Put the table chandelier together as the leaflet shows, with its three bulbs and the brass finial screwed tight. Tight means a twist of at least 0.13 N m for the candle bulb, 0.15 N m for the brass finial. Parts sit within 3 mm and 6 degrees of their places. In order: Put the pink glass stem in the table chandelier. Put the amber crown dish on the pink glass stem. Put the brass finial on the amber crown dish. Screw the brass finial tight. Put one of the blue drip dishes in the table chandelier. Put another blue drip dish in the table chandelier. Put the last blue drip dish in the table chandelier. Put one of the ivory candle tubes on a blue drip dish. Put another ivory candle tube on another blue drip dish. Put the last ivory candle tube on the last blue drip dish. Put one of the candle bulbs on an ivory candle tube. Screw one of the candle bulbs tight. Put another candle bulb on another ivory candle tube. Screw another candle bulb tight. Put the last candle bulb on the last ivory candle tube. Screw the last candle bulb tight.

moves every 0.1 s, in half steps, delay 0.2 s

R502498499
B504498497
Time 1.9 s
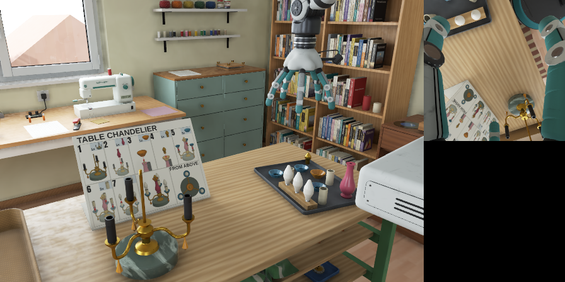C519 R561560498500600500423500437158t500410647i585472647m553573647r447573647l415472647e605449420

B512494489
R504500502 B524489478
R503502508 B534484469
B540480464
B541479462
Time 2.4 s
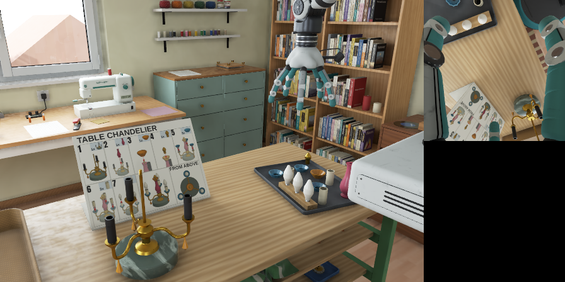C519 R565559507500600500420500440158t500410647i585472647m553573647r447573647l415472647e604449426

B538481464
B531485471
B520490481
B508496491
hold
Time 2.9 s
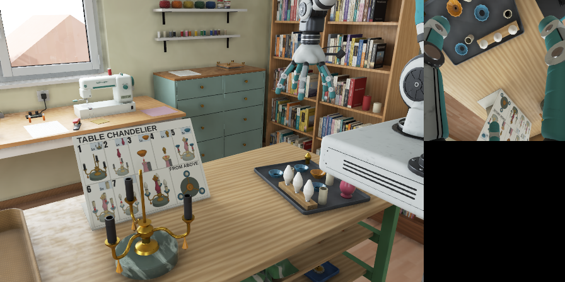C519 R576560537500600500413500450158t500410647i585472647m553573647r447573647l415472647e605449450

hold
hold
hold
hold
hold
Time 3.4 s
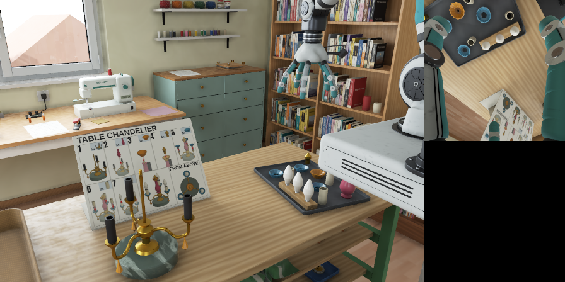C519 R577560537500600500413500451158t500410647i585472647m553573647r447573647l415472647e606449452

hold
R515512494t500502500i498501500m499499500r501499500l502501500
R528530495t500505500i495502500m497496500r503496500l505502500
R544546494t500508500i492503500m495493500r505493500l508503500
R553558493t500510500i491503500m494492500r506492500l509503500
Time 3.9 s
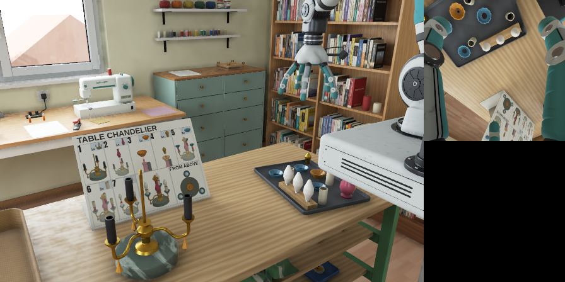C519 R579562537500600500413500451158t500411647i584473647m552572647r448572647l416473647e606449452

R564570491t500510500i491503500m494492500r506492500l509503500
R570578489t500507500i490503500m494492500r506492500l510503500
R573580489t500506500i490503500m494491500r506491500l510503500
R571580488t500505500i490503500m494491500r506491500l510503500
R570580489t500506500i490503500m494491500r506491500l510503500
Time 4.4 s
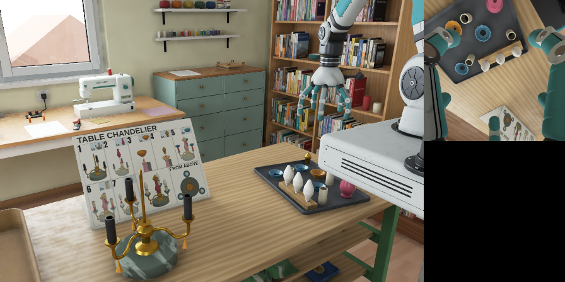C519 R594580535500600499413500451132t500425647i570477647m543560647r457560647l430477647e608450458

R568582490t500507500i490503500m493491500r507491500l510503500
R568584490t500508500i489503500m493491500r507491500l511503500
R564584491t500508500i489504500m493491500r507491500l511504500
R552576491t500508500i489504500m493491500r507491500l511504500
R540566492t500508500i489504500m493491500r507491500l511504500
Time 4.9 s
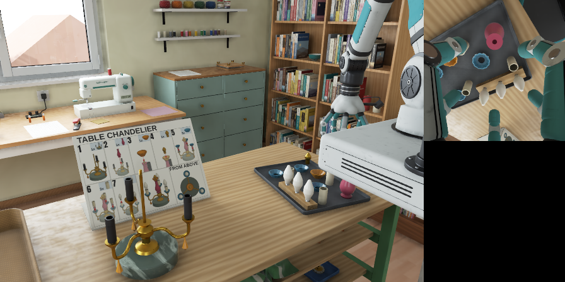C519 R612602533500600499413499451103t500436647i554482647m533546647r467546647l445482647e613456472

R525552495t500508500i489504500m493490500r507490500l511504500
R512538497t500509500i489504500m493490500r507490500l511504500
R505518497t500510500i489504500m493490500r507490500l511504500
R502504496t500511500i489503500m493491500r507491500l511503500
R501498497t500511499i494502499m496495499r504495499l506502499
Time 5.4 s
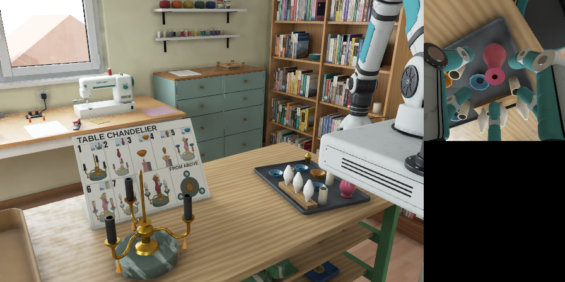C519 R619618532500600499413500451071t500449647i538488647m523532647r477532647l462488647e617464484

Rt500511499i495501499m497496499r503496499l505501499
Rt500511500
Rt500501500i496501499m498497499r502497499l504501499
Rt500505498i489504496m494491496r506491496l511504496
Rt500502500i499500500m500500501r500500501l501500500
